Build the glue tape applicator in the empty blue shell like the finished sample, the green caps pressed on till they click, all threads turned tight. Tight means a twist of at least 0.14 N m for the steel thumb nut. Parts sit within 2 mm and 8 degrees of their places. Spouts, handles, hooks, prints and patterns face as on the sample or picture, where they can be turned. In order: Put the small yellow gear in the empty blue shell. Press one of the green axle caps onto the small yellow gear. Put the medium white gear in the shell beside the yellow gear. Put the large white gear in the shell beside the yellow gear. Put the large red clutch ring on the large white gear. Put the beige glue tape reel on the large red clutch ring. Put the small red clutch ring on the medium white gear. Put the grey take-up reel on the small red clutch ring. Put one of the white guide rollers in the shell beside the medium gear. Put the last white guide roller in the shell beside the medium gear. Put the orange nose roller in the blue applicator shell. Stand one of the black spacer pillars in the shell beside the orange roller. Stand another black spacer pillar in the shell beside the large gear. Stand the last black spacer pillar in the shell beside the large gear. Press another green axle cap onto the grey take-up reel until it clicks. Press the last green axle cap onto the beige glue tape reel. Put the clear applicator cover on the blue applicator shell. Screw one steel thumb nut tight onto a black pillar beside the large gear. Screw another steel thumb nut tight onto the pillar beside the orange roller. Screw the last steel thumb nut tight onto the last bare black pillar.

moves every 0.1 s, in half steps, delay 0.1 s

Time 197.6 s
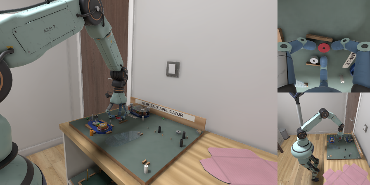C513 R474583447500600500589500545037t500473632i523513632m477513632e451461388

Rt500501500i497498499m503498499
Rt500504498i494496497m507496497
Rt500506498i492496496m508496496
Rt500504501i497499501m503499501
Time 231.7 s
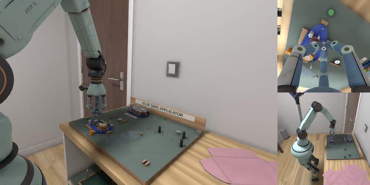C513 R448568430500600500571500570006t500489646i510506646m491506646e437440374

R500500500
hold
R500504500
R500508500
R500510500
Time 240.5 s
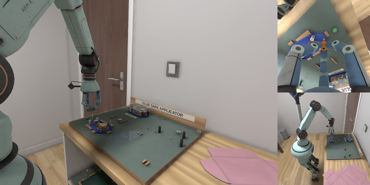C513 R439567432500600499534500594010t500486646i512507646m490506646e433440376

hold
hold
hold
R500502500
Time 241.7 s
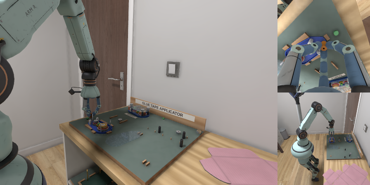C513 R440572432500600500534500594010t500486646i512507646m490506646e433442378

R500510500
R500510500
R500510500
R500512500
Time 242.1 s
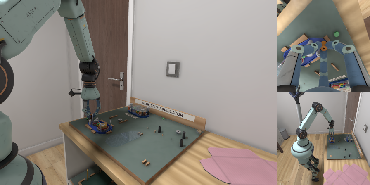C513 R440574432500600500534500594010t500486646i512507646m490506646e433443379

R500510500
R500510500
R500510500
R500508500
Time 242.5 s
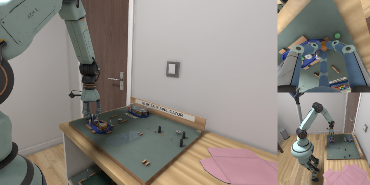C513 R440576432500600500534500594010t500486646i512507646m490506646e434444380

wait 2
Rt500507496i491494495m509494494
Rt500502499i497498499m503498499
Rt500499500i501501500m499501500
Rt500497500i503502500m497502500
Rt500496500i504502500m496502500
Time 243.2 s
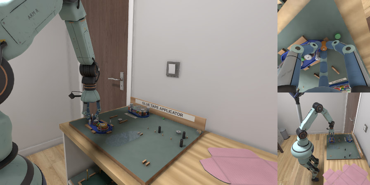C513 R440577432500600500534500594012t500485646i513507646m489506647e434444380

hold
Ri502501500m496502500
Rt500499500m497502500
Ri501501500
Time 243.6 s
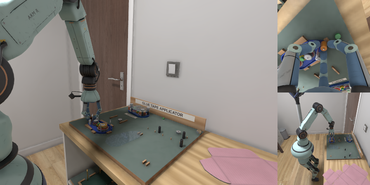C513 R440577432500600500534500594021t500481646i516509646m484509646e434445381

R500498500t500499500
R500494500
R500480500
R500462500500498500500
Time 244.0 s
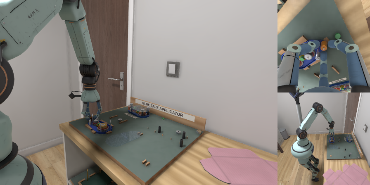C513 R440576432500600500534500594023t500481646i517510646m483510647e434444380

R504436499
R515422496500498500500
R546440488500496500500
R582468479500494500500
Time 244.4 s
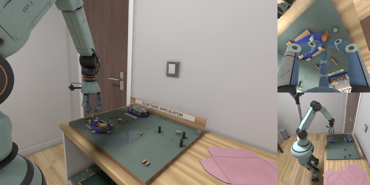C513 R441564432500600500532500595024t500480646i517510646m483510647e433438373

R601490475498494501500
R603496474498494501500
R604500472500494500500
R604500472500494497500
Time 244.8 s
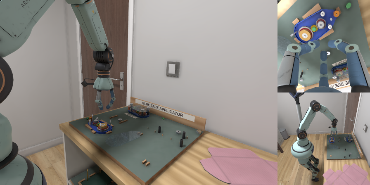C513 R464559426499600500527500596024t500480646i517510646m483510647e444436367

R603500474499496498500
R603500474500496500500
R601502475500494500500
R603502474500494497500
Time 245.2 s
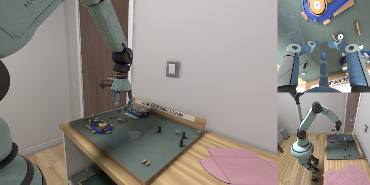C513 R486559419499600500524500597024t500480646i517510646m483510647e454439365

R603500474500494497500
R604500472499494498500
R604500472500494500500
R600504473500494500500
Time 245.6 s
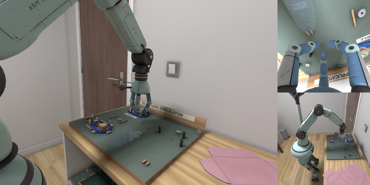C513 R509559413499600500519500598024t500480646i517510646m483510647e464444363

R589518476500494497500
R574532482500494497500
R544540489
R518538497500496500500
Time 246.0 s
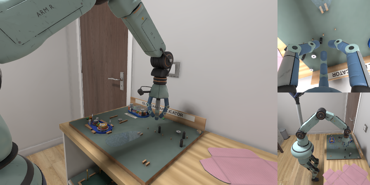C513 R527564408499600500515500599024t500480646i517510646m483510647e474452363

R504522499
hold
R499500498
hold
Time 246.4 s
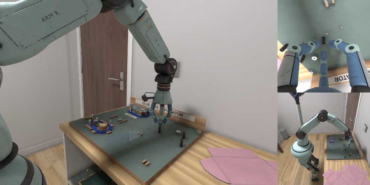C513 R528568408499600500513500599024t500480646i517510646m483510647e475453364

R500502500
R500516500
R500530500
R500532500
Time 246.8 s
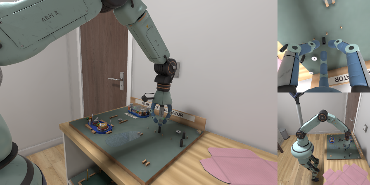C513 R528571408499600500513500599024t500480646i517510646m483510647e476455365

R500526500
R500514500500498497500
hold
R500500500500500500500
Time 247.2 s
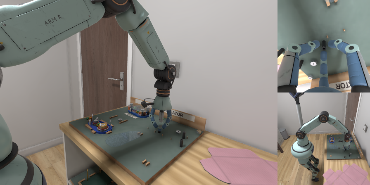C513 R528575408500600500513500599024t500480646i517510646m483510647e476457366

hold
hold
Rt500504500i496498500m504498500
hold
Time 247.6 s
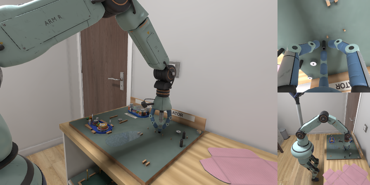C513 R528575408500600500513500599022t500481646i517510646m483510647e476457366

Rm504498500
Rt500504501i496498500m504497500
Ri496498500m504497500
Rt500504500i496498500m504497500
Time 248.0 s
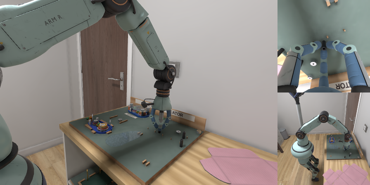C513 R528575408500600500513500599013t500486647i513508646m488507647e476457366

Rt500505500i496498500m505497500
Rt500502499i499499499m502499499
Rt500505497i494496496m507496495
Rt500509495i488493493m512494492
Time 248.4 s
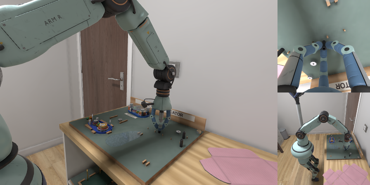C513 R528575408500600500513500599008t500488647i511506647m490505647e476457366

Rt500511494i486492491m514492491
Rm512493493
Ri487493492
hold
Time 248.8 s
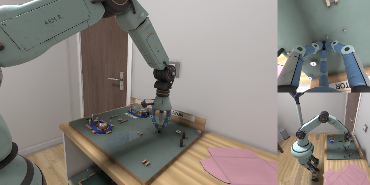C513 R528575408500600500513500599006t500489646i510506646m491505646e476457366

hold
R500488500
R500472500
R500446500500494500500
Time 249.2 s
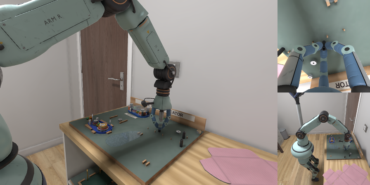C513 R528572408500600500513500599006t500489646i510506646m491505646e476455365

R496428501500486500500
R475420506500482500500
R447430512500480500500
R422456518500478500500
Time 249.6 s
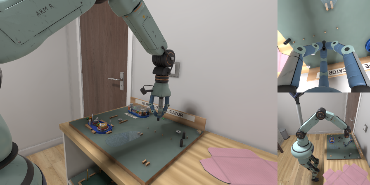C513 R522556409501600500500500600006t500489646i510506646m491505646e468445361

R404484522498480501500
R398498524498480501500
R396500525500480500500
R398500524501480502500
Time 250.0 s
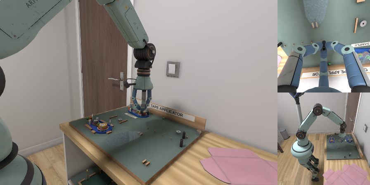C513 R503554414501600500486500599006t500489646i510506646m491505646e459440361

R395500523500478503500
R398500524498480501500
R396500525500480500500
R396500525501480502500
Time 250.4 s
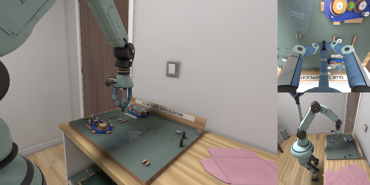C513 R478554420501600500469501595006t500489646i510506646m491505646e446434363

R398500524501480502500
R398500524500480503500
R398500524500478503500
R402508523500478500500
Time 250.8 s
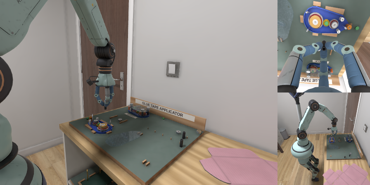C513 R458554425500600500457500590006t500489646i510506646m491505646e440433364

R416518518500480500500
R448530511501480502500
R479534506500482503500
R496524501500488503500
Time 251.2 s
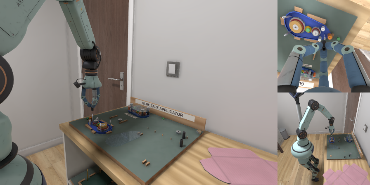C513 R443560428500600500442501581006t500489646i510506646m491505646e433435369

hold
hold
hold
hold
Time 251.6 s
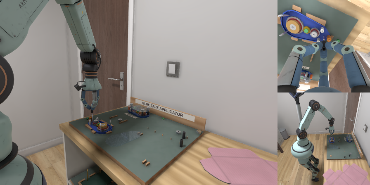C513 R443561428500600500440500580006t500489646i510506646m491505646e433435370

R500504500
R500508500
R501510502
R501508502
R501508502
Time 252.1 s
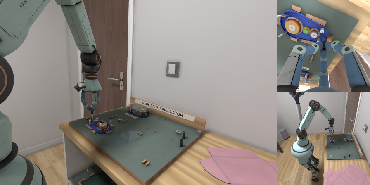C513 R443563429500600500440500580006t500489646i510506646m491505646e434436371

R500508500
R500510500
R500512500
R500512500
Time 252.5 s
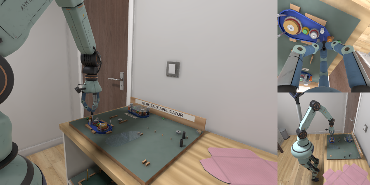C513 R443564429500600500440500580006t500489646i510506646m491505646e434437372

R500510500
R500510500
R500510500
R500512500
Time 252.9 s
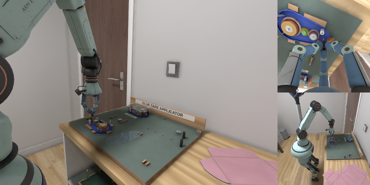C513 R443567429500600500440500580006t500489646i510506646m491505646e434438373

R500512500
R500510500
R500510500
R500510500
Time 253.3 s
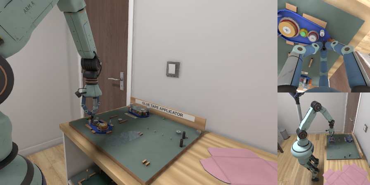C513 R443570429500600500440500580006t500489646i510506646m491505646e435440375

R500512500
R500512500
R500510500
R500510500
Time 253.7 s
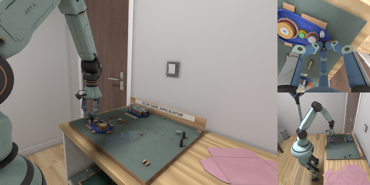C513 R443572429500600500440500580006t500489646i510506646m491505646e435441376

R500512500
R500512500
R500510500
hold
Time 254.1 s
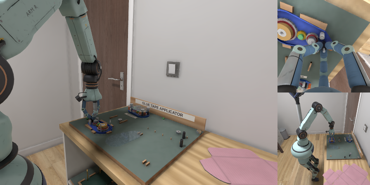C513 R443574429500600500440500580006t500489646i510506646m491505646e435442377

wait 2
Rt500507497i490494495m509495495
Rt500502499i497498498m503498498
Rt500499500i501501500m499501500
Rt500497500i503502500m497502500
Ri502501500m498501500
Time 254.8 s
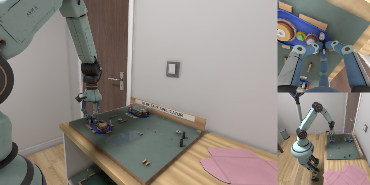C513 R443575429500600500440500580008t500488646i511507646m490506646e435442378

hold
Rt500499500m498501500
R500498500t500499500
R500494500
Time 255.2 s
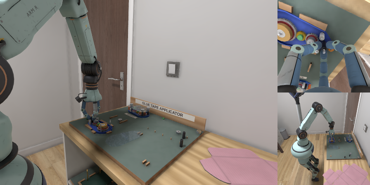C513 R443575429500600500440500580013t500486646i513508646m488507646e435442378

R500480500t500499500
R500464500
R508440497500504500500
R520428490500506500500i501500500
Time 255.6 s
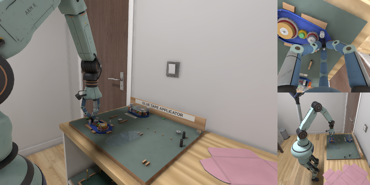C513 R443569429500600500441500580015t500485646i513508646m487508646e435438373

R550446477500510500500
R578476464500512500500t500499500
R595494460500512500500
R593500458499512498500
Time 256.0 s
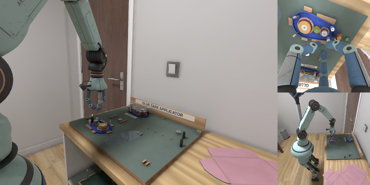C513 R456559423500600501447499585015t500484646i514508646m487508646e440433365

R593500458499512498500
R595500457499514498500
R595500457500514500500
R595500457500512500500
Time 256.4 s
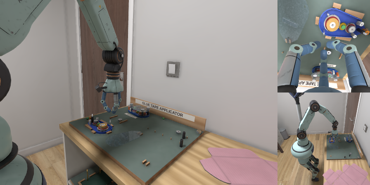C513 R477559413500600500456500590016t500484646i514508646m487508646e448434360

R593500458499512498500
R593502458499512498500
R595502457499512498500
R598500457499514498500
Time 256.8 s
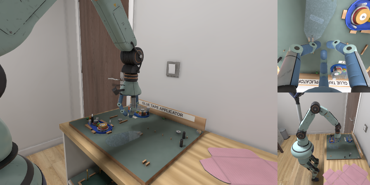C513 R498559403499600500464500593016t500484646i514508646m487508646e458436357

R595500457499514498500
R593500458500512497500
R593500458502512499500
R596500458500512500500
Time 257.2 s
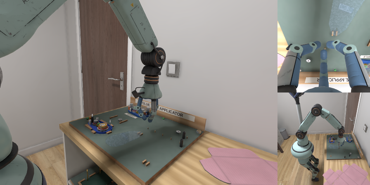C513 R516560395500600500472500596016t500484646i514508646m487508646e465439355

R595500457499512498500
R595504457499512498500
R584518462499514498500
R569534469499514498500
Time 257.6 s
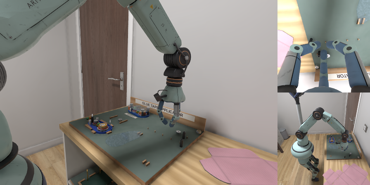C513 R536560385499600500481500598016t500484646i514508646m487508646e476445351

R540540483499512498500
R517538492502512499500
R502522499
R500508500
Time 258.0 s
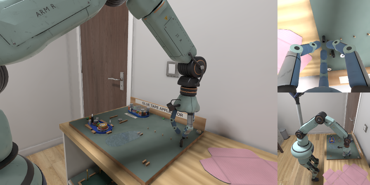C513 R546567381499600500491500600016t500484646i514508646m487508646e483453351

R498500501499500498500
hold
hold
R500516500t500496500i504502500m496502500
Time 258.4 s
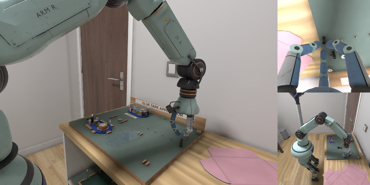C513 R546568381500600500492500600016t500484646i514508646m487508646e483453351

R500530500
R500532500
R500524500i501501501
hold
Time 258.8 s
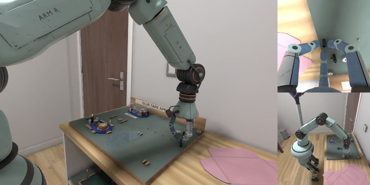C513 R546573381500600500492500600023t500480646i517509646m483509646e485456352

R499504498
hold
hold
Rt500504500i495497499m504498500
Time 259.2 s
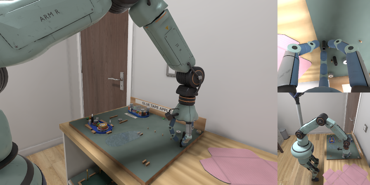C513 R546575380500600500492500600024t500480646i517510647m483510646e486457352

hold
Rt500504501i495497500
Rt500504500i496498500m504498500
Rt500505500i496498500m504498500
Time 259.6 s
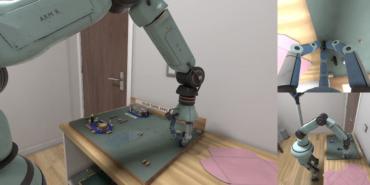C513 R546575380500600500492500600014t500485647i512507647m487508646e486457352

Rt500505500i496498500m504498500
Rt500505500i496498500m504498500
Rt500502498i497498498m503498498
Rt500505496i492495494m508495495
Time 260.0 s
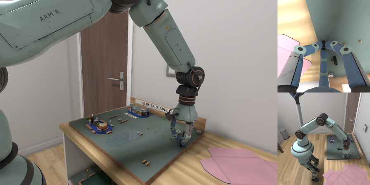C513 R546575380500600500492500600008t500488647i510506647m489507647e486456352

Rt500509494i487492491m513492491
Rt500510495
hold
Rm512494493
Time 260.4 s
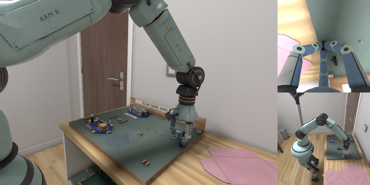C513 R546575380500600500492500600006t500488646i509505646m490506645e486457352

hold
hold
R500486500
R501470502
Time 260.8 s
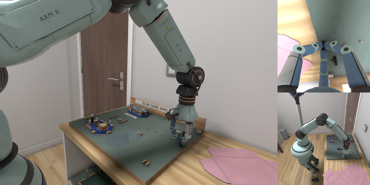C513 R546575380500600500492500600006t500489646i509505646m490506646e486457352

R500446500
R494428502
R470422507
R444430515
